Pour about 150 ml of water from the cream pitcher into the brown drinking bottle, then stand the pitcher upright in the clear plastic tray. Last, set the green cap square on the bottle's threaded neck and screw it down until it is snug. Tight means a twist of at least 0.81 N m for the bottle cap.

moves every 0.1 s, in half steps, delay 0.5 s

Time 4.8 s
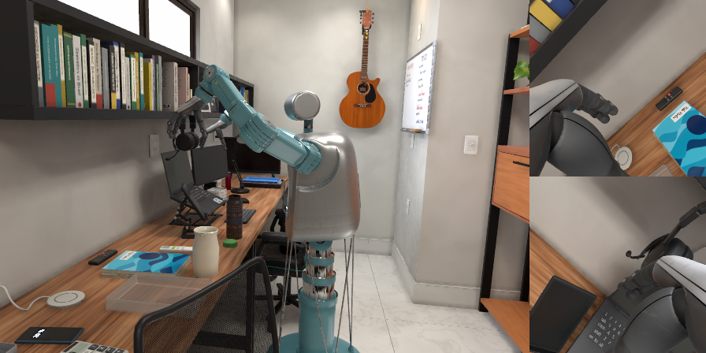C509 R438538731500600500402500517096t515488623i521606624m504606625e505520778 L432516597500600500598500482096t515512623i521394624m504394625e493511547

hold
Lt500501499i500498499
Lt500508497i500491496m500495498
L500500500t499515492i500485492m500486492
Lt500520487i500478485m500483488
Lt501517488m500484488
Lt499510491i500489490
Lt500505494i500494493m500492493
Lm500495496
Lt500500499i500501500m500499499
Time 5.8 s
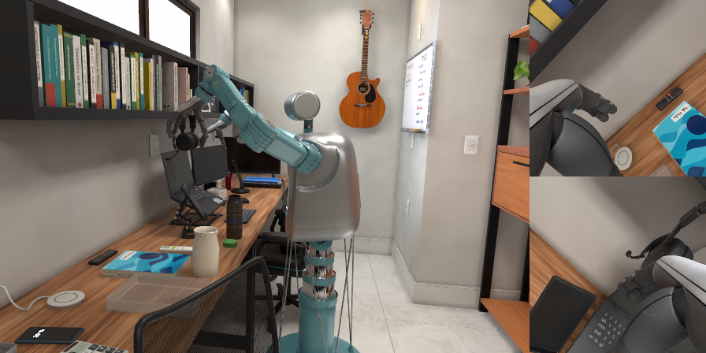C509 R438538731500600500402500517096t515488623i521606624m504606625e505520778 L432516597500600500598500482096t515519621i521389622m504389623e493511547

L499506502499502502500t500492507i500509508m500508507
L500514504497506505500t500488510i500512510m500512510
L498524508495512511500t500489509i500511509m500511509
L496534512493518514500t500492505m500505504
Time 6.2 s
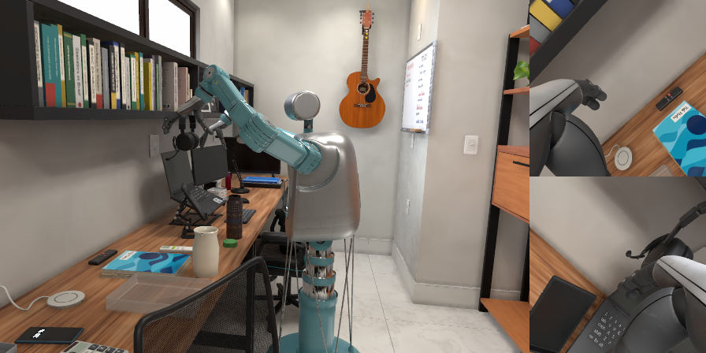C509 R438538731500600500402500518096t515488623i521606624m504606625e505520778 L432516597500600500598500482096t515535608i521372609m504373611e493511547

L495544513491524518500t500498502i500503501m500501500
L495552515491526522500t500495502i500509503m500504501
L495556515490526524500t500504497i500501500m500502501
L496556516490528524500t500501499m500501501
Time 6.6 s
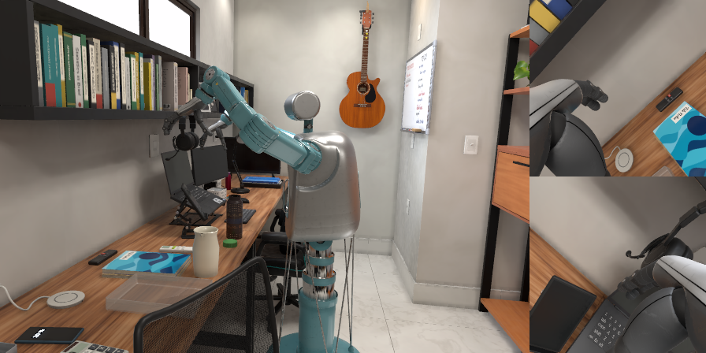C509 R438538731500600500402500518096t515488623i521606624m504606625e505520778 L431517598498600499598502480096t515530612i521377614m504377615e493512547

L496556516490528524500t500498501i500498499m500501500
L496558516488528523500t500487505i500506502m500504501
L495558515489528521500t500499501i500499500m500499500
L494558517491528522500t500496502i500501501m500501501
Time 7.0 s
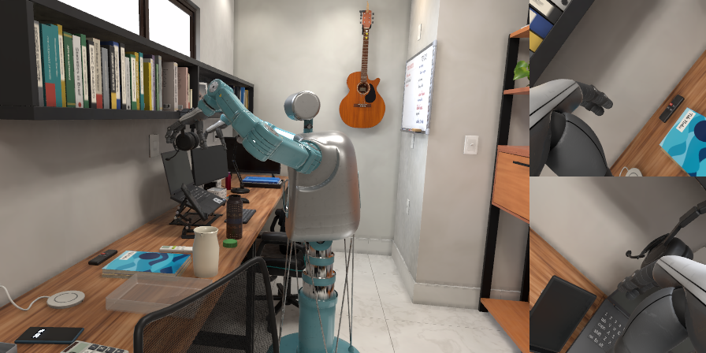C509 R438538731500600500402500518096t515488623i521606624m504606625e505520778 L430526600484599494593513465096t515523618i521385618m504382618e496518543

L495556515490528524500t500506498i500495499m500497500
L498556513488528523500
L504556511488528523500i500498499
L507554508490528524500
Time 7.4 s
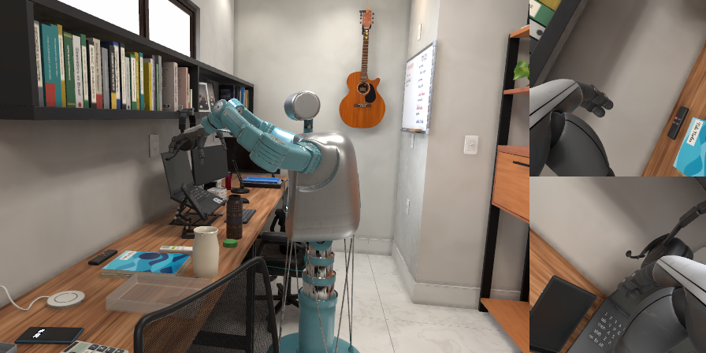C509 R438538731500600500402500518096t515488623i521606624m504606625e505520778 L428538604465593491580524445096t515520618i521387619m504385619e501525538

L511552505491528522500
L516550504491528522500
L522548500488528523500
L527548496488528523500
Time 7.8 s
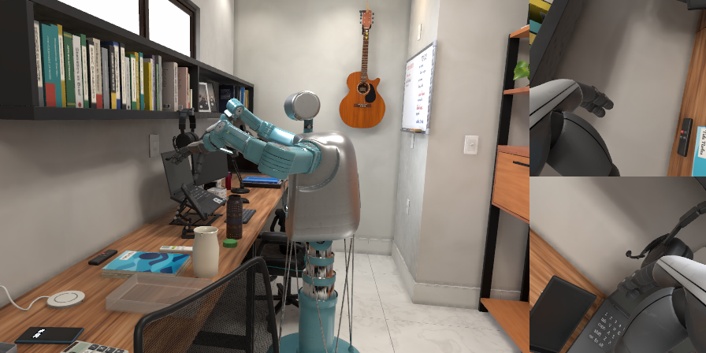C509 R438538731500600500402500518096t515488623i521606624m504606625e505520778 L427550607448585493562531428096t515520619i521384619m504384620e507531535

L530546493490528524500
L535544493491528522500
L532536494491524518500
L523524494494516512500
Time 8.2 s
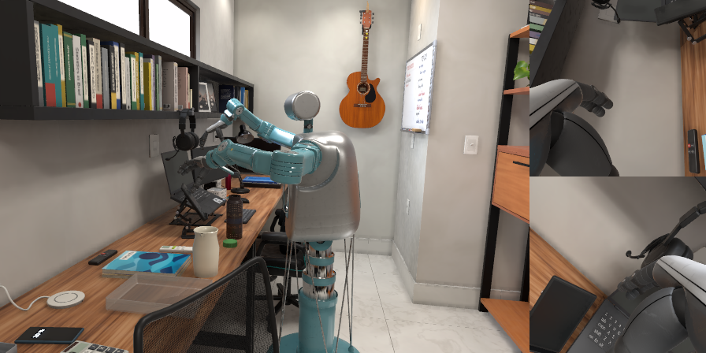C509 R438538731500600500402500518096t515488623i521606624m504606625e505520778 L428561609433575499539534415096t515522618i521384618m504383620e515535532

L519518494495512509500
L516516495495510509500
L516516495495510509500
L522520493494512512500e501460503
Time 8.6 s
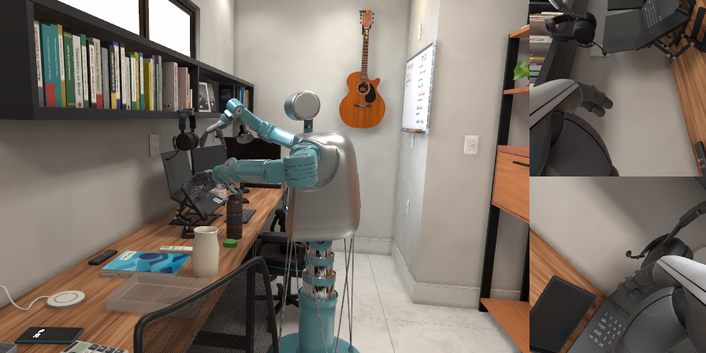C509 R438538731500600500402500518096t515488623i521606624m504606625e505520778 L434570608422562509515532406096t515522618i521384618m504383620e524536530

L532530489491520518500e504454502
L540538487489526521500e503468504
L547542488489530521500
L546542485489528521500
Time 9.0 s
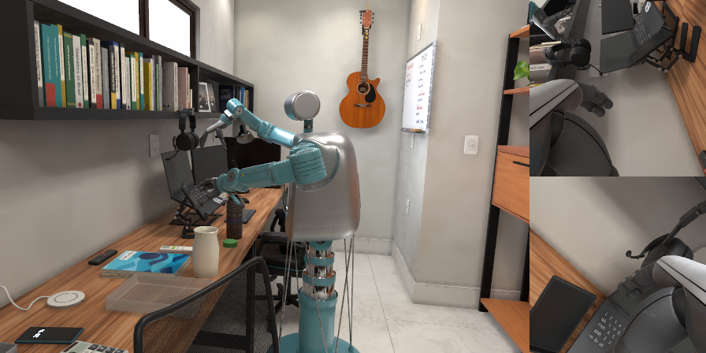C509 R438538731500600500402500518096t515488623i521606624m504606625e505520778 L439574607418555515502529404096t515522618i521384618m504383620e528533530

L546542485488528523500
L546546485488528523500
L547558483489528521500
L547572479490524520500
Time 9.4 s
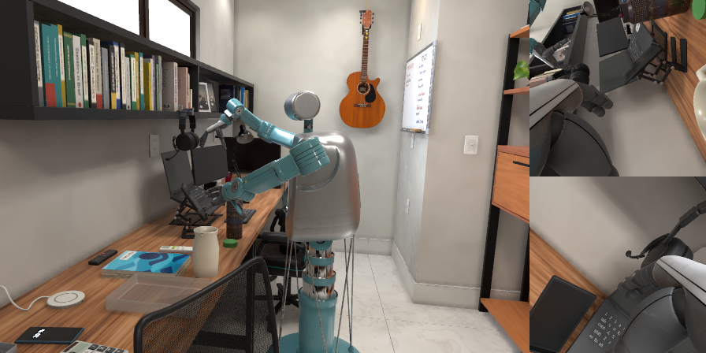C509 R438538731500600500402500518096t515488623i521606624m504606625e505520778 L445579605414546523486522404096t515522618i521384618m504383620e529525530

L544588475493516514500
L537594476494510508500
L527590478
L521576481
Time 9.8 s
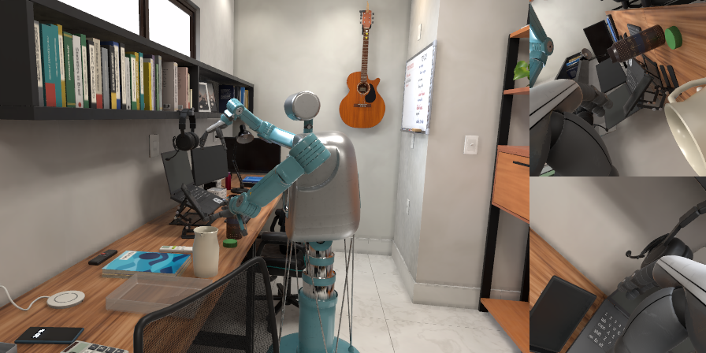C509 R438538731500600500402500518096t515488623i521606624m504606625e505520778 L455588602414533538463510408096t515522618i521384618m504383620e529524531

L514556485
L509534491
L504514497
hold
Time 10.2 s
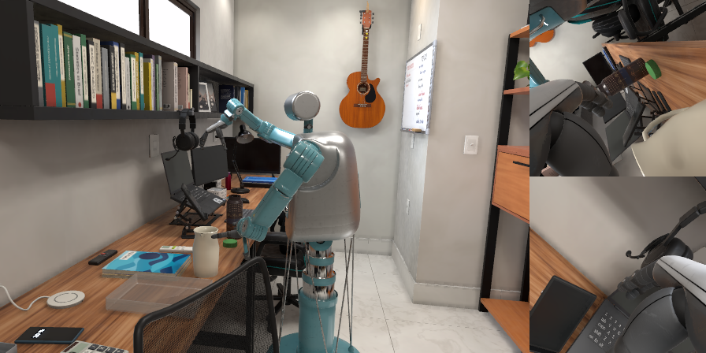C509 R438538731500600500402500518096t515488623i521606624m504606625e505520778 L464605598416526548450500413096t515522618i521384618m504383620e524532531

L500500500
hold
L495502502
L484504510
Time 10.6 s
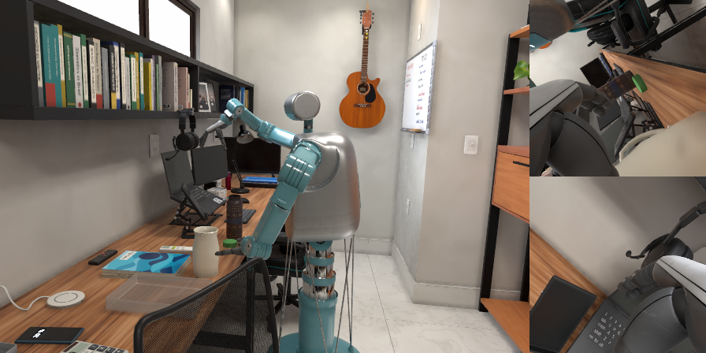C509 R438538731500600500402500518096t515488623i521606624m504606625e505520778 L468618595416526548450500414096t515522618i521384618m504383620e520539531

L469510518m500501500
L453514526
L443518532500498500500t500499500i500501501
L442518535
L446516531500498500500
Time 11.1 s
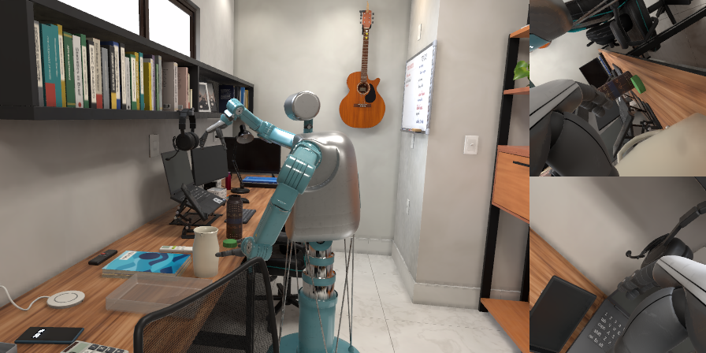C509 R438538731500600500402500518096t515488623i521606624m504606625e505520778 L467618595416526548450500413096t515522618i521384618m504383620e520539531

L453514526
L465512520m500501500
L471508517500498500500
L478504512
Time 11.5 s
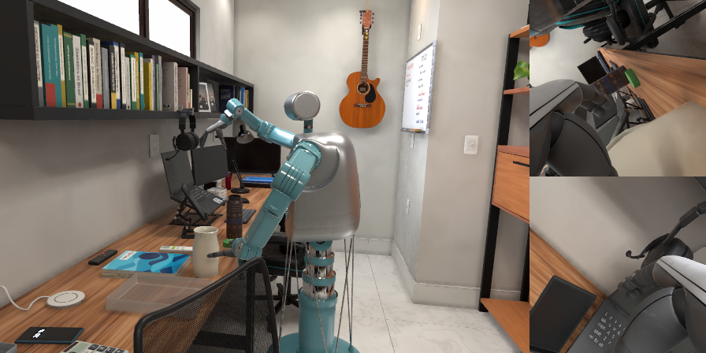C509 R438538731500600500402500518096t515488623i521606624m504606625e505520778 L458621600416526548450500413096t515522618i521384618m504384620e516546533

Lm500500501
hold
Lt500499501i500503502m500501501
Lt500493504i500508505m500507504
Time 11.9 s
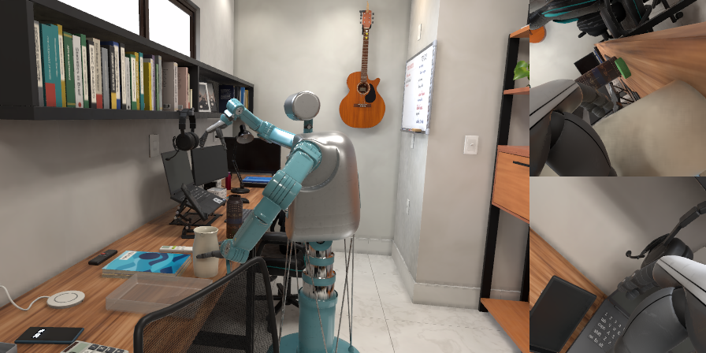C509 R438538731500600500402500518096t515488623i521606624m504606625e505520778 L448624606416526547451500413096t515521618i521385619m504384620e510552536

Lt500489506i500513506m500513505
Li500515505m500512504
Lt500495502i500514503m500512502
Lt501501499i500499500m500511500
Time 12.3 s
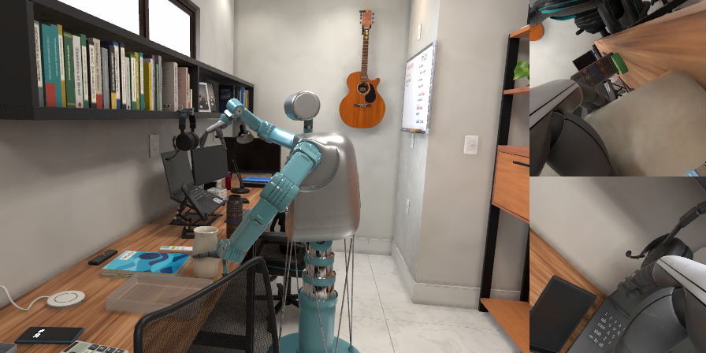C509 R438538731500600500402500518096t515488623i521606624m504606625e505520778 L446625607415526547452500413096t515521618i521385619m504385621e509554537

L498502499m500512500
Lt500491503i500502500m500499500
Lt499477506i500513503m500501501
Lt500465506i499521504m500506500
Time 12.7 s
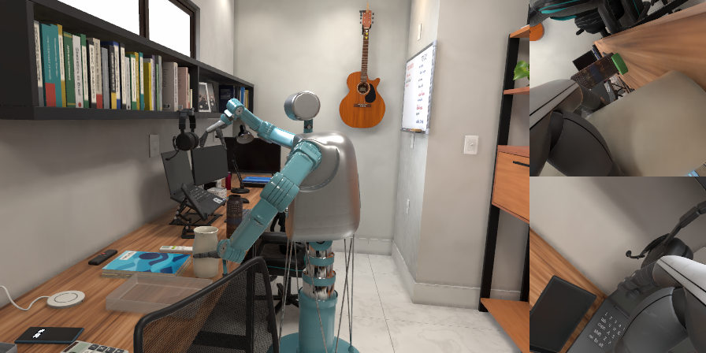C509 R438538731500600500402500518096t515488623i521606624m504606625e505520778 L446625607416526547451500413096t515517621i521396625m504397625e509554537

Lt501462505i499524504m500511500
hold
Li499523504
hold
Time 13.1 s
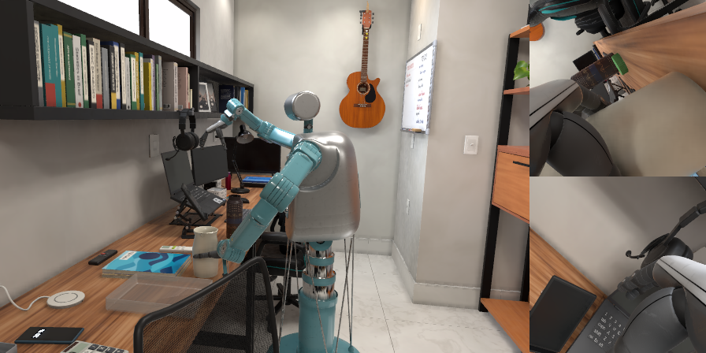C509 R438538731500600500402500518096t515488623i521606624m504606625e505520778 L446625607416526547452500413096t515515622i521397625m504403625e509554537

hold
L499486502
L499468502
L501442507502502501500
L506430514502506501500t497464504
L519434537504516497500
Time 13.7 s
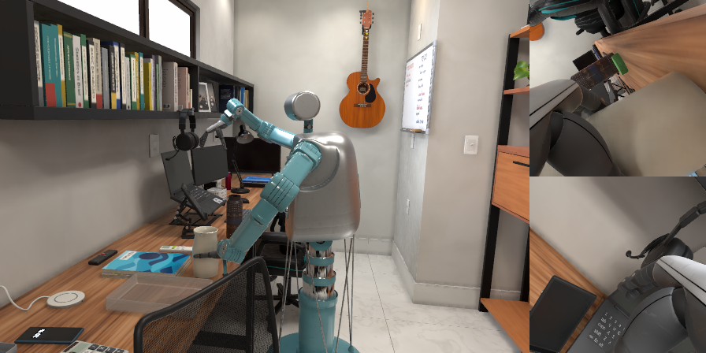C509 R438538731500600500402500518096t515488623i521606624m504606625e505520778 L446625607416526547452500412096t515513623i521399626m504403626e509554537

L533450559505528494500
L541468574505534494500
L544482581505536494500e469512513
L543488583506536492500t496464504m500510500e459518519
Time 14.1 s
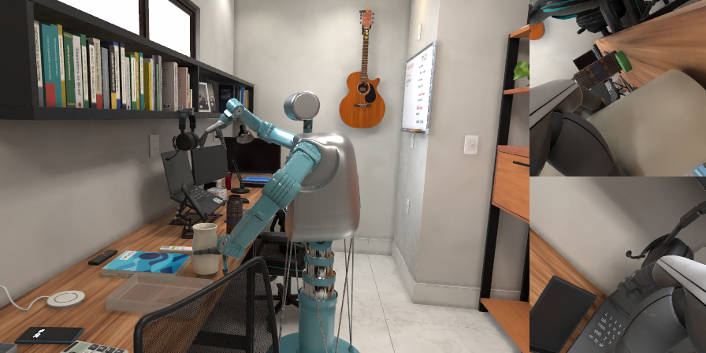C509 R438538730500600500402500518096t515488623i521606624m504606625e505520778 L446620607416526547451500413096t517513623i522399626m505403626e511550535

L543488583506536492500e457524523
L543490583505536491500
L543490583504538493500
L543490583505538494500
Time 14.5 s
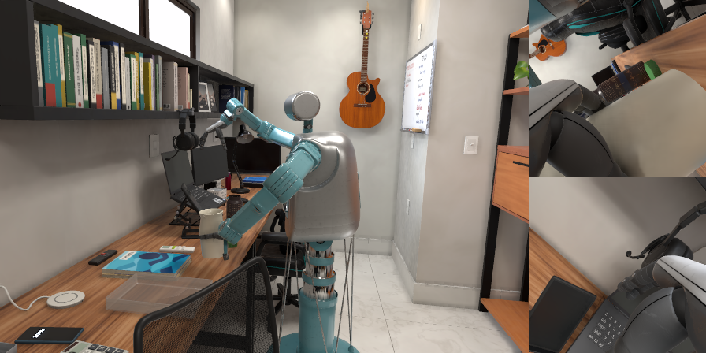C509 R438538731500600500402500518096t515488623i521606624m504606625e505520778 L452609619426527561437504422096t517513623i522399626m504403626e511547535

L543490583506536492500
L541490583505536491500
L543488584505536491500
L543490584505536494500e437522571
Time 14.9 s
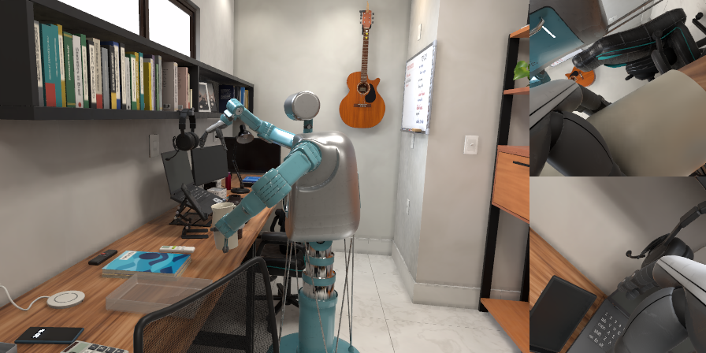C509 R438538731500600500402500518096t515488623i521606624m504606625e505520778 L463607637447528580419511442096t516513623i522399626m505403626e502552539

L543490584505536494500e437520580
L541490583506536492500e442520587
L543490584505536491500
L542488586504534493500
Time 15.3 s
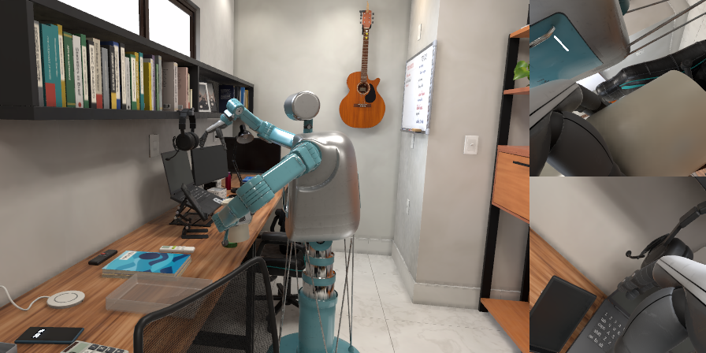C509 R438538731500600500402500518096t515488623i521606624m504606625e505520778 L473606656472527592407518467096t515513623i522399626m505403626e489558549

L542490586505534494500
L542490586506536492500
L542490586505536491500
L540488585504534488500t498465504
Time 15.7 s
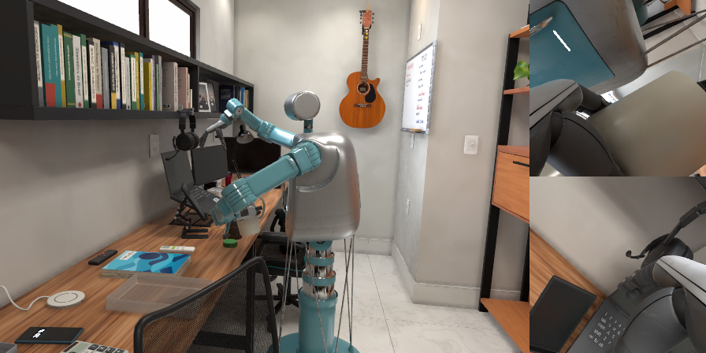C509 R438538731500600500402500518096t515488623i521606624m504606625e505520778 L483604674499524597403524494096t515512623i522399626m505403626e476563566

L535486581503530486500
L525480566502524479500
L514476547501518471500i499523503
L503474526497508465500
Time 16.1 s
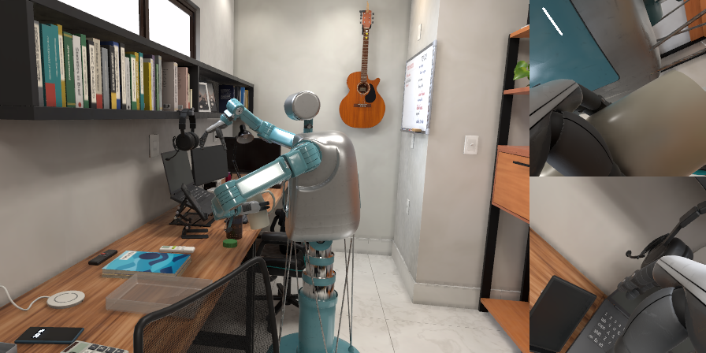C509 R438538731500600500402500518096t515488623i521606624m504606625e505520778 L493602692527520594406529520096t515513623i522399626m505403626e468568590

L495472511496502464500
L489472504494500463500e511512510
L488474501493500465500
L490476502494500468500
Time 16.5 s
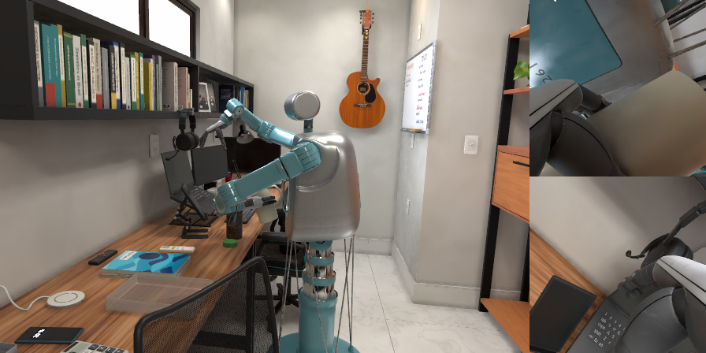C509 R438538731500600500402500518096t515488623i521606624m504606625e505520778 L501599709550513586418538542096t515513623i522399626m505403626e470572616

L492478503497498471500
L495484502497498479500t501463505m499508500
L496488500498500486500
hold
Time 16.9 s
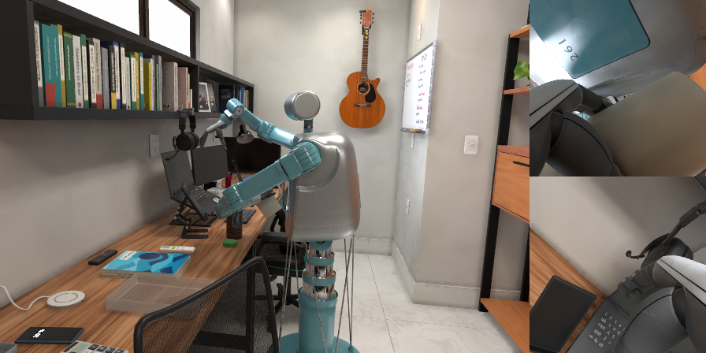C509 R438538731500600500402500518096t515488623i521606624m504606625e505520778 L501593712555502583432559544096t514514622i523400626m505405626e474576624

hold
hold
L498496499500500496500t502463505i497521503
L496494500498498490500
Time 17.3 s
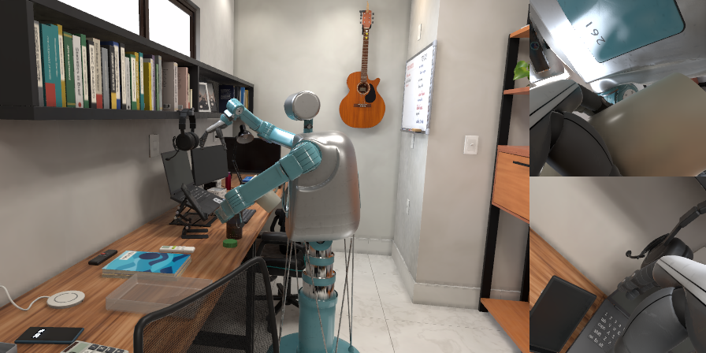C509 R438538731500600500402500518096t515488623i521606624m504606625e505520778 L499589712554494584445573541096t514515622i523400626m505405626e476579624

L494492499496498485500
L492490498498500481500
L490488497498500477500
L487486498497498476500
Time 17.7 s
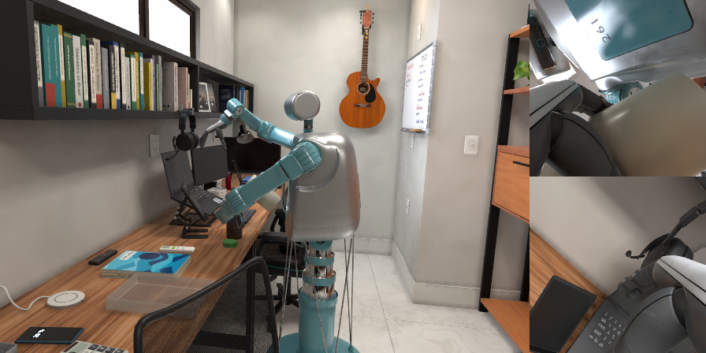C509 R438538731500600500402500518096t515488623i521606624m504606625e505520778 L499588712554492584448575541096t514515622i523400626m505405626e476579624

L487488498496498478500
L489488499497498479500
L493490501497500483500
L495492502499500488500
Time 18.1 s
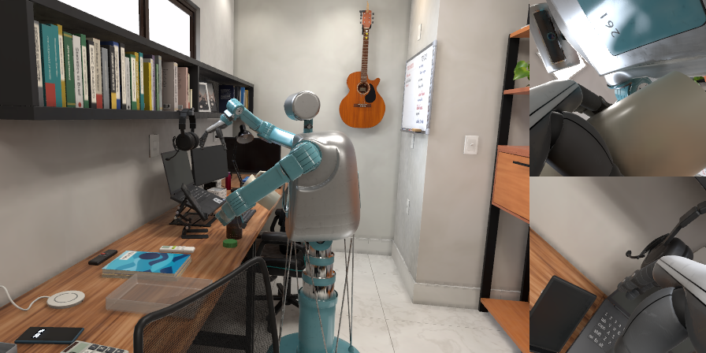C509 R438538731500600500402500518096t515488623i521606624m504606625e505520778 L497587712553488584455580539096t515515622i522400626m505405627e477581623

L497494501499500493500
L500494500500500496500
L500494500500500496500
L499496502498500495500
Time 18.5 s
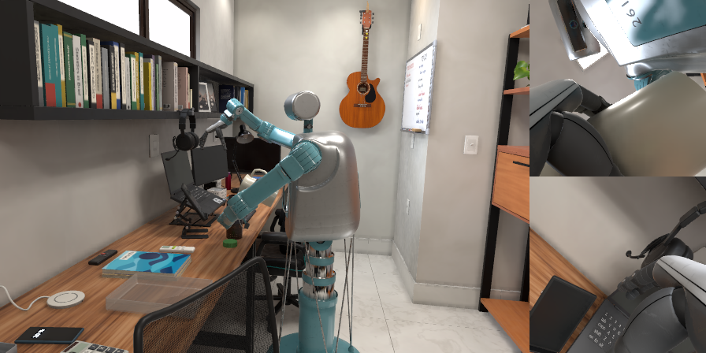C509 R438538731500600500402500518096t515488623i521606624m504606625e505520778 L494585712550482585468587537096t515515622i522401626m505405627e479583622

L499496502498500495500
L498494499500500496500
L498494499500500496500
L499496502500500496500
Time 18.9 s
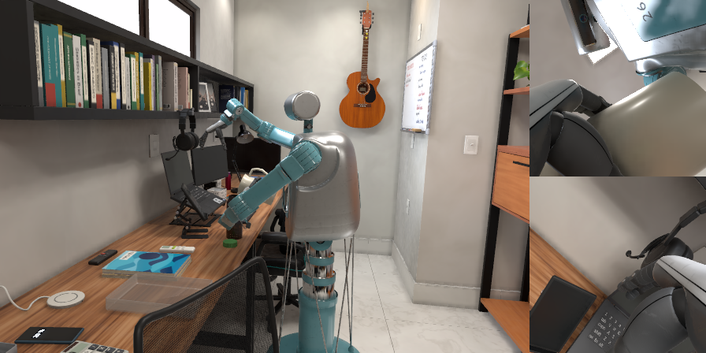C509 R438538731500600500402500518096t515488623i521606624m504606625e505520778 L494584712549480585474589536096t515515622i522401626m504405627e480584622

L499496502500500496500
L500496500500500496500
L500496500500500496500
L498496499498500495500
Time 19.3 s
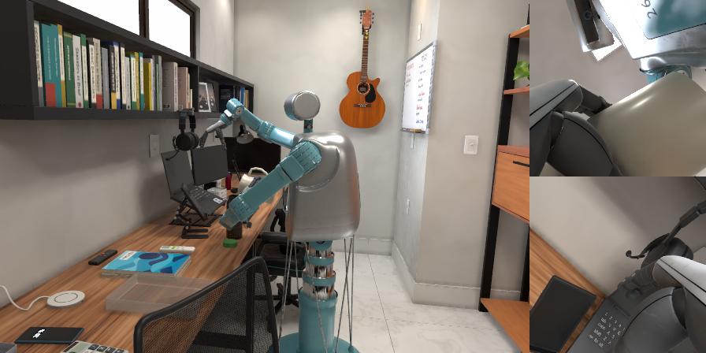C509 R438538731500600500402500518096t515488623i521606624m504606625e505520778 L493583712548479585477591536096t515515622i522401626m504405627e480585622

L497494501
L499496502499500497500
L499496502500500496500
L500496500498500495500
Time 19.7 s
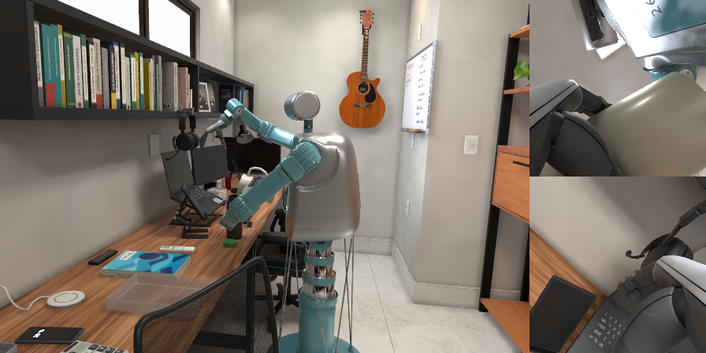C509 R438538731500600500402500518096t515488623i521606624m504606625e505520778 L493583712547478585479591535096t515515622i521401626m504405627e480585622

L500494500500500496500
L500494500500500496500
L500494500500500496500
L498494499500500496500
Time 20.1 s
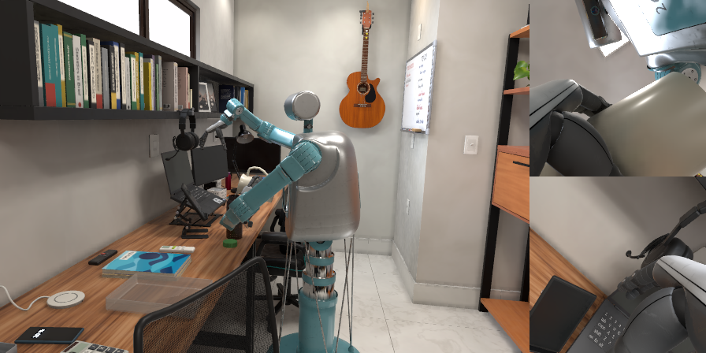C509 R438538731500600500402500518096t515488623i521606624m504606625e505520778 L492582712547477585481592535096t515515622i521401626m504405627e480585621

L498494499500500496500
L500496500498500495500
L499496502
L499494502499500497500
